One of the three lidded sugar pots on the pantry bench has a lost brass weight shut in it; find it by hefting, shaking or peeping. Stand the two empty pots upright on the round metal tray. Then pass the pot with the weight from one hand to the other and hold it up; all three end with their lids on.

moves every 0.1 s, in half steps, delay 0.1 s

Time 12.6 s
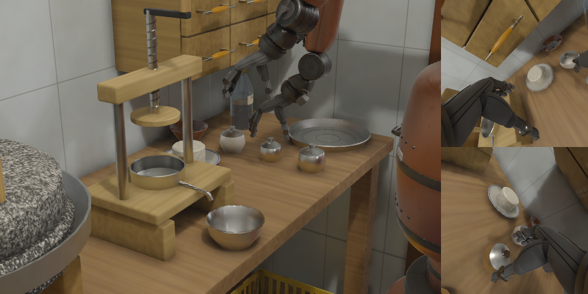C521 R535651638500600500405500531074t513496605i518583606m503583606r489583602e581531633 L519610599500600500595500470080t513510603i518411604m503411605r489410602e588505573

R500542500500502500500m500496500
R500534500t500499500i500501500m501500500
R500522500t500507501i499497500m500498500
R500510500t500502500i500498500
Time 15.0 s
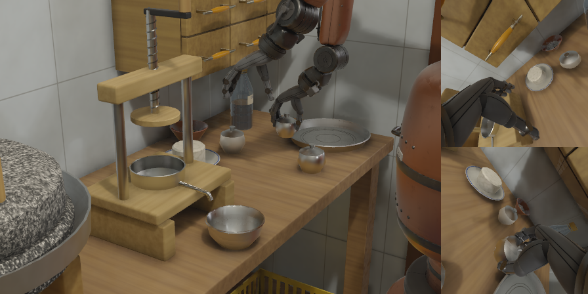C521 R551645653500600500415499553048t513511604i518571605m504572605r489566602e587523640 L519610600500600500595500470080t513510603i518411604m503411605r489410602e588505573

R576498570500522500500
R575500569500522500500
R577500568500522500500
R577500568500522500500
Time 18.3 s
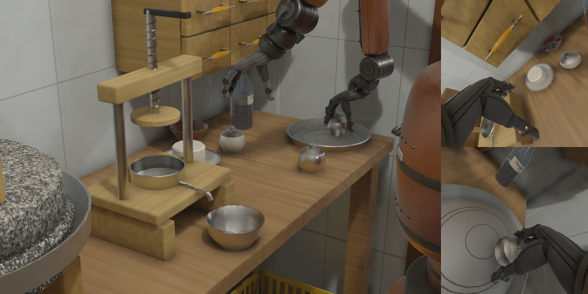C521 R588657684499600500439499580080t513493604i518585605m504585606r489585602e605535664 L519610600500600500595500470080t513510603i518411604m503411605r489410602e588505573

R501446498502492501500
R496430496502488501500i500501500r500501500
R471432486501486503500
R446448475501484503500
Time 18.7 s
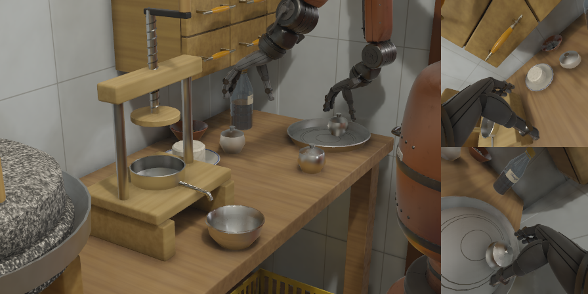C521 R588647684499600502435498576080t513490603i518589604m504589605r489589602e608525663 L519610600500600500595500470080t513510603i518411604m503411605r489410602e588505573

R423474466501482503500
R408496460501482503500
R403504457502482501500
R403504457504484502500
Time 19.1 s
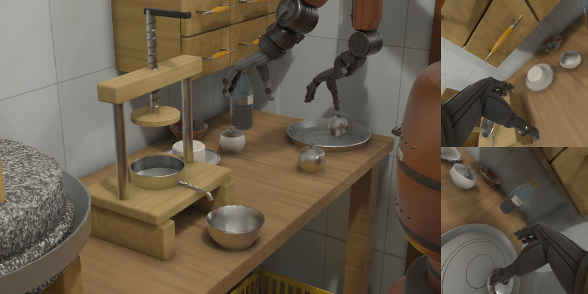C521 R572640678496600502426496567080t513490603i518589604m504589605r489590602e603519656 L519610599500600500595500470080t513510603i518411604m503411605r489410602e588505573

R403504457503484504500
R403504457503482504500
R403504457501482503500
R405504458501482503500
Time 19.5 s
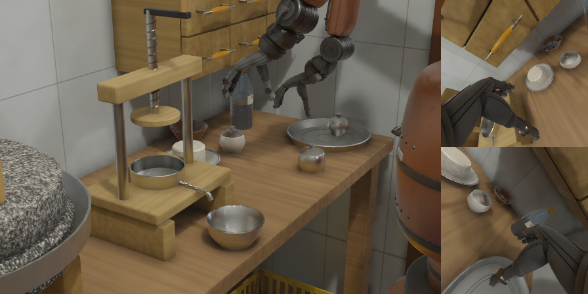C521 R547642668494600503417493555080t513490603i518589604m504589605r489590602e590524645 L519610600500600500595500470080t513510603i518411604m503411605r489410602e589505573

R403504457503482504500
R405504458503484504500
R410504461503484504500
R421502466501486503500
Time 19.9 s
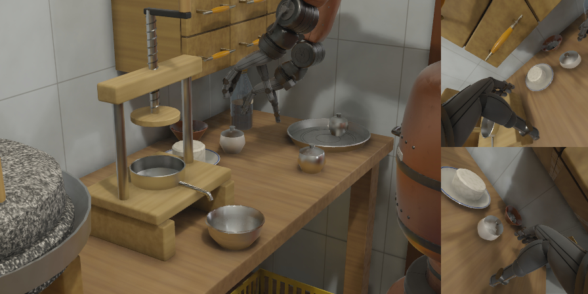C521 R525643659492600504410491543080t513490603i518589604m504589605r489590602e583530637 L519610599500600500595500470080t513510603i518411604m503411605r489410602e589505573

R443502476501490503500
R465500485502494501500
R484500492502496501500
hold
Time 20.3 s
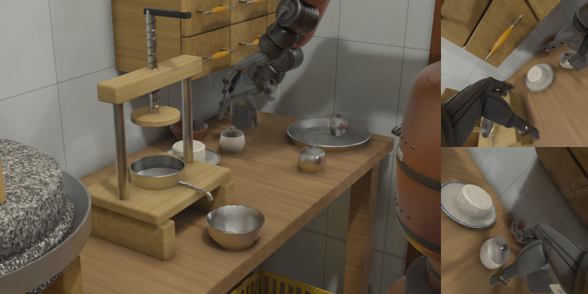C521 R514643654491599504408490537080t513490603i518589604m504589605r489590602e580534634 L519610600500600500595500470080t513510603i518411604m503411605r489410602e588505573

hold
hold
hold
hold
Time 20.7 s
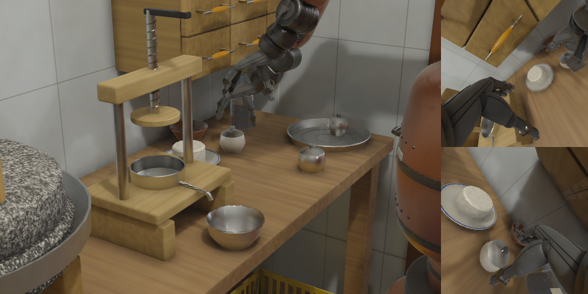C521 R513643654490599504407489536080t513490603i518589604m504589605r489590602e580534634 L519610600500600500595500470080t513510603i518411604m503411605r489410602e588505573

hold
hold
hold
hold
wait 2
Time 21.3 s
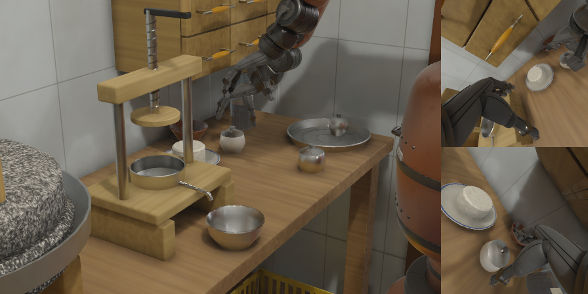C521 R513643654490599504407489536080t513490603i518589604m504589605r489590602e580534634 L519610599500600500595500470080t513510603i518411604m503411605r489410602e588505573

hold
hold
hold
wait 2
R495506502
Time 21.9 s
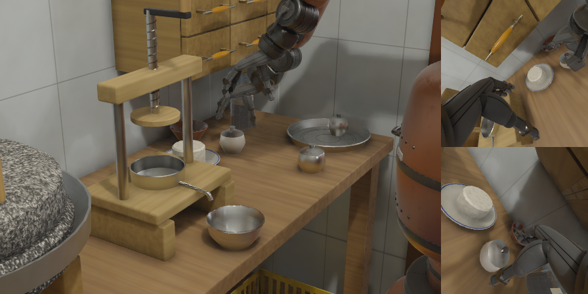C521 R513643654490599504407489536080t513490603i518589604m504589605r489590602e580534634 L519610599500600500595500470080t513510603i518411604m503411605r489410602e588505573

R489516504498500499500
R486530506
R483538507t500506501i500494501m500495500r500495500
R489542504
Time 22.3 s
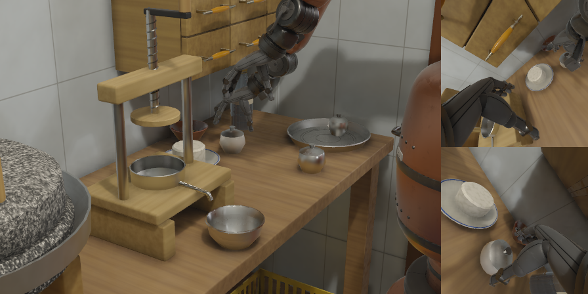C521 R510650656491600504407490536080t513491603i518588605m504588605r489589602e579542634 L519610600500600500595500470080t513510603i518411604m503411605r489410602e588505573

R497542501r500495500
R501534498m500498500
R501524498
R500512500m500499500
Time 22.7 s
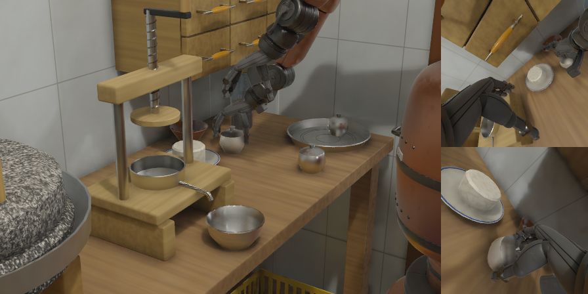C521 R510657656491600504407490536075t513496604i518583605m504584605r489584602e579549635 L519610600500600500595500470080t513510603i518411604m503411605r489410602e588505573

hold
hold
Rt499507500i500493500m500494500r500494500
Rt499513500i500487500m500488500r500488500
Rt500513500i500488500m500488500r500488500
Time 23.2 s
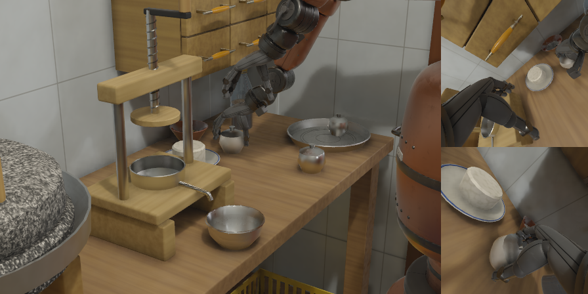C521 R510658656491600504407490536068t513499604i518579605m504581605r489581602e579550635 L519610599500600500595500470080t513510603i518411604m503411605r489410602e588505573

Rt500505500i500497500m500499500
Rt501513501i500496501m500499500r500498500
Rt501524499i499490500m500495499
Rt501532496i499483499m500491499r500501500
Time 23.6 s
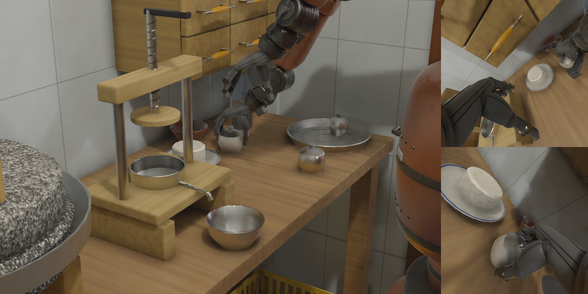C521 R510658656491599504407490536062t513503604i518576605m504579606r489571602e579550635 L519610599500600500595500470080t513510603i518411604m503411605r489410602e588505573

Rt501529496m500490499
Rt501529496i500481499m500489499r500499500
Rr500499500
R503498499
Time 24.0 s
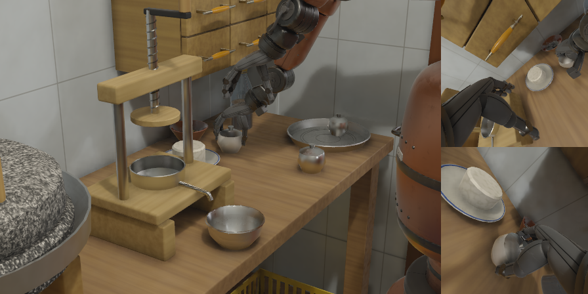C521 R510658656491599504407490536060t513505605i518576605m503579605r489572602e579550635 L519610599500600500595500470080t513510603i518411604m503411605r489410602e588505573

R503488499500502500500
R505472498499504502500
R515450497499506502500
R530436498500510500500
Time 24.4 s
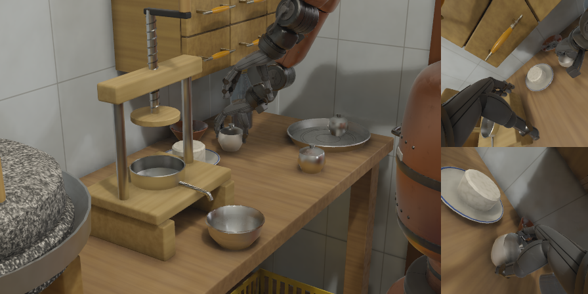C521 R511655656490599503408490538060t512504605i518576605m503578605r489571602e579547634 L519610600500600500595500470080t513510603i518411604m503411605r489410602e588505573

R555442506500512500500
R580458514500512500500
R596470522500514500500
R602476525501514498500
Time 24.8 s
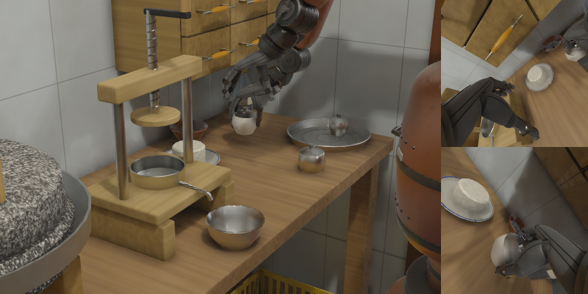C521 R525642657490599504412489546060t512504605i518576605m503578605r489571602e583528637 L519610599500600500595500470080t513510603i518411604m503411605r489410602e588505573

R601482527501514498500
R603484527500514500500
R604486528500514500500
R600486528498514499500
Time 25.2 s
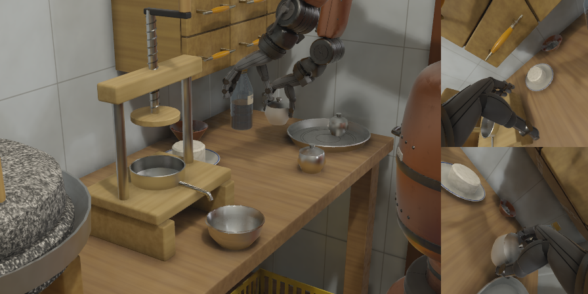C521 R545639662491599506417489555060t512504605i518576605m503578605r489571602e589521642 L519610599500600500595500470080t513510603i518411604m503411605r489410602e588505573

R595488526498514499500
R585490523500512500500
R561492517500508500500
R538494510
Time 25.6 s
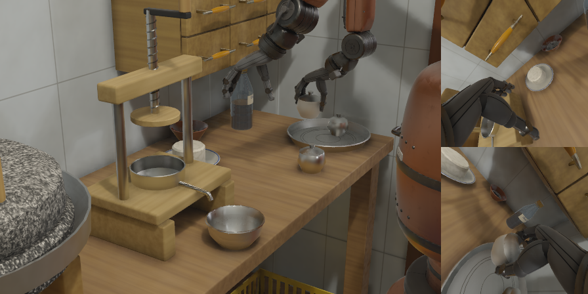C521 R568636668491599506423489564060t512504605i518576605m503578605r489571602e598517650 L519610600500600500595500470080t513510603i518411604m503411605r489410602e588505573

R518496505501502498500
hold
hold
R500510500
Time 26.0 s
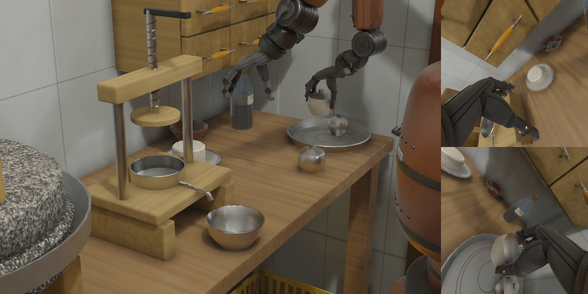C521 R571636669492599507424490565060t512504605i518576605m503578605r489571602e599516651 L519610599500600500595500470080t513510603i518411604m503411605r489410602e588505573

R500522500
R500538500
R501554498e474556503
R500560500e476564503
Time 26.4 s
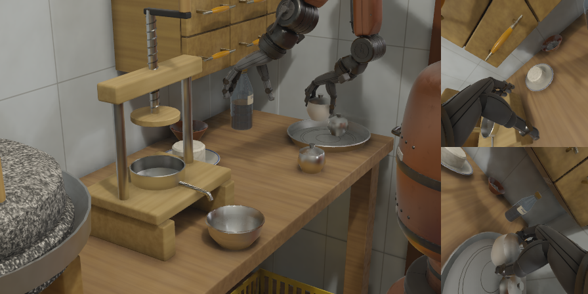C521 R571642669492599506424490565060t512504605i518576605m503578605r489571602e596524652 L519610600500600500595500470080t513510603i518411604m503411605r489410602e588504573

R498558499
R501546498
R501532498
R500520500
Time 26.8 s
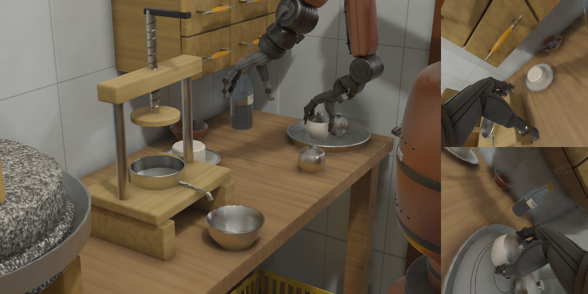C521 R571654668492600506424490565060t512504605i518576605m503578605r489571602e593535653 L519610600500600500595500470080t513510603i518411604m503411605r489410602e589505573

R500514500t501522498i499486500m501491500
Rt500508500i500495500m500497500
Rt500499500i500501500m500501500r500501500
Rt500497500i500503500m500503500r500504500
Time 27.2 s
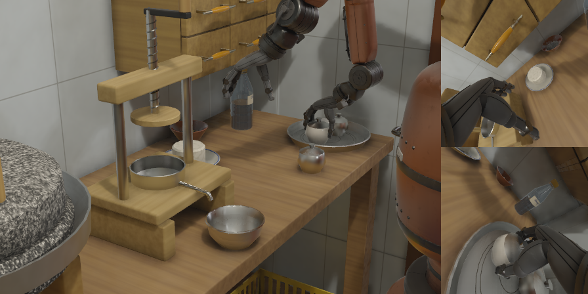C521 R571656668492599506424490564062t512503605i518577605m504579605r489571602e593537653 L519610599500600500595500470080t513510603i518411604m503411605r489410602e588505573

Rt500495500i500505500m500505500r500506500
Rt501487499i500512499m500511500r500515500
Ri500509499m500508500
R500498500
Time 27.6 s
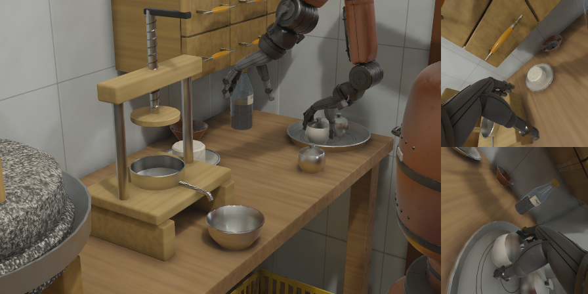C521 R571657668492600506424490564075t512497605i518584605m504585605r489579603e593537653 L519610599500600500595500470080t513510603i518411604m503411605r489410602e588505573

Rr500505500
Rr500503500
hold
R500494500
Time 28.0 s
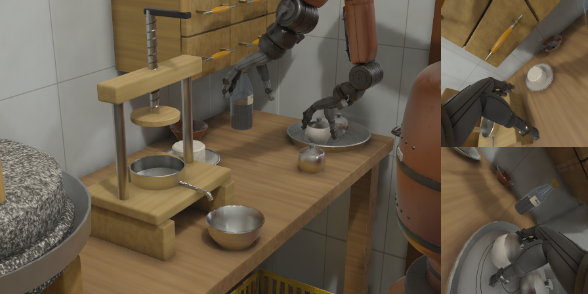C521 R571657668492599506424490564080t513489603i518586605m504590605r489589602e593537653 L519610600500600500595500470080t513510603i518411604m503411605r489410602e588505573

R500484500500496500500
R500464500498492499500t499501500
R501444498499488497500
R499436488499484497500
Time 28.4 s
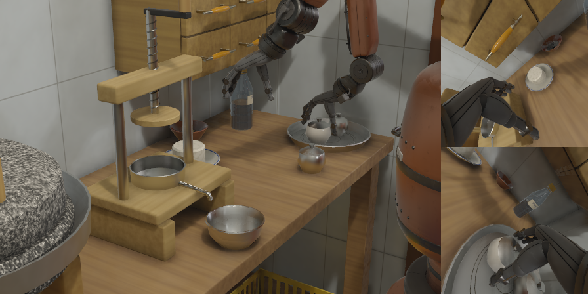C521 R571649669493600506421491560080t513490603i518586605m504590605r489589602e595529653 L519610600500600500595500470080t513510603i518411604m503411605r489410602e588505573

R494438468499482497500
R488456444497482496500
R482484421497480496500
R478502410498480495500
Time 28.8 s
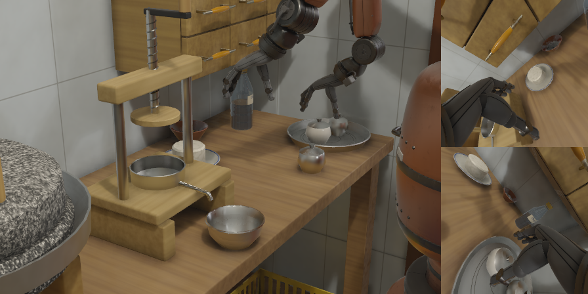C521 R568640657495600503413494548080t512490603i518586605m504590605r489589602e595519648 L519610599500600500595500470080t513510603i518411604m503411605r489410602e588505573

R478506406498480495500
R478506406497478496500
R477506408497478496500
R480504411499480497500
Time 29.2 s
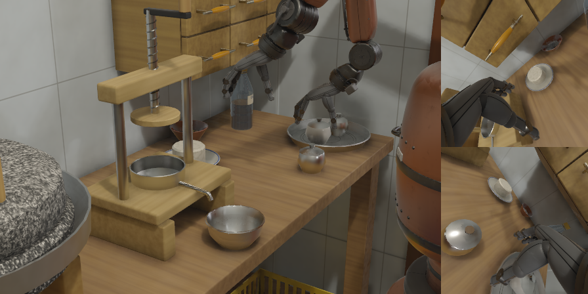C521 R563642636498600501406497534080t512490603i518586605m504590605r489589602e587520638 L519610600500600500595500470080t513510603i518411604m503411605r489410602e589505573

R483504419499482497500
R485504436499486497500
R490502461499492497500
R495500479498496499500
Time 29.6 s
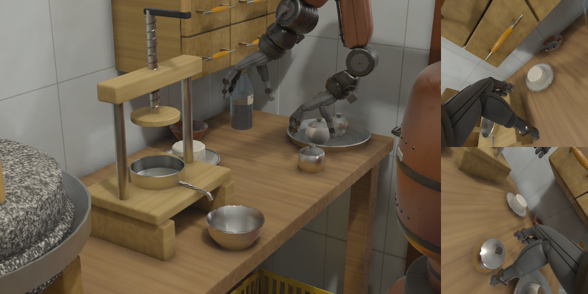C521 R559642623500600501403500524080t512490603i518587605m504590605r489589602e583521629 L519610599500600500595500470080t513510603i518411604m503411605r489410602e589505573

hold
R501500498
hold
hold
hold
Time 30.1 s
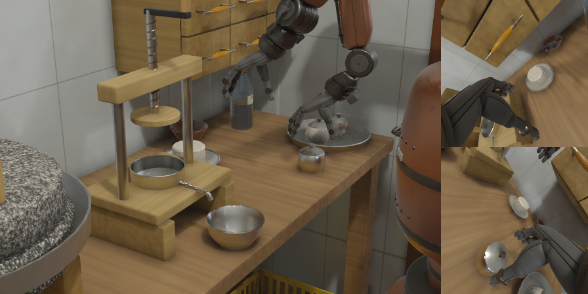C521 R559643622500600500403500523080t512490603i518587605m504590605r489589602e582521629 L519610599500600500595500470080t513510603i518411604m503411605r489410602e588505573

hold
hold
hold
hold
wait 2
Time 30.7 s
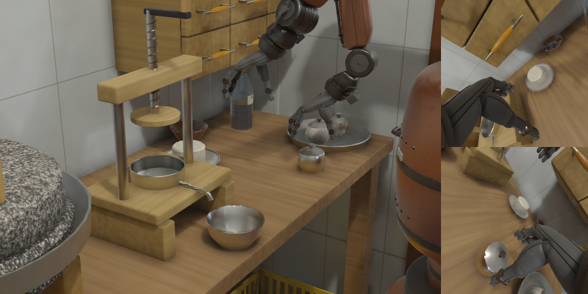C521 R559643622500600500403500523080t512490603i518587605m504590605r489589602e582521629 L519610599500600500595500470080t513510603i518411604m503411605r489410602e588505573

hold
hold
hold
hold
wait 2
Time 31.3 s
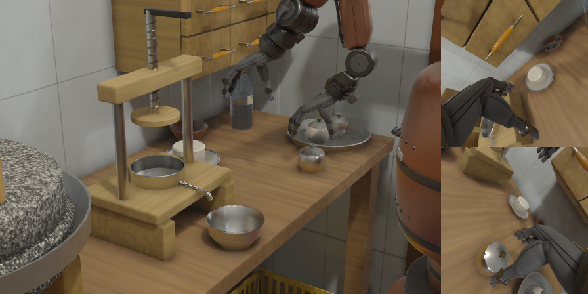C521 R559643622500600500403500523080t512490603i518587605m504590605r489589602e582521629 L519610599500600500595500470080t513510603i518411604m503411605r489410602e588505573

hold
hold
hold
hold
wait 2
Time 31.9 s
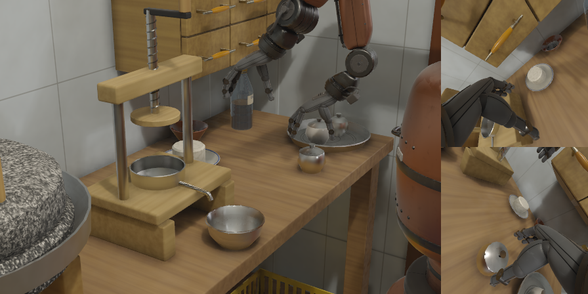C521 R559643622500600500403500523080t512490603i518587605m504590605r489589602e582521629 L519610599500600500595500470080t513510603i518411604m503411605r489410602e588505573

hold
hold
hold
hold
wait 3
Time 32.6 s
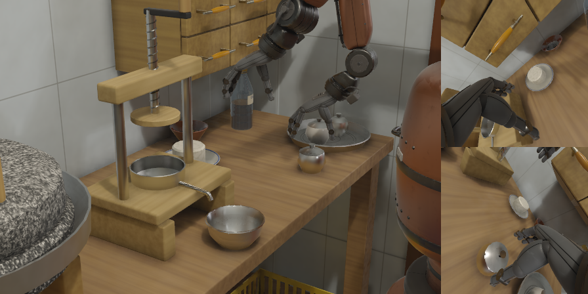C521 R559643622500600500403500523080t512490603i518587605m504590605r489589602e582521629 L519610599500600500595500470080t513510603i518411604m503411605r489410602e588505573

hold
hold
hold
hold
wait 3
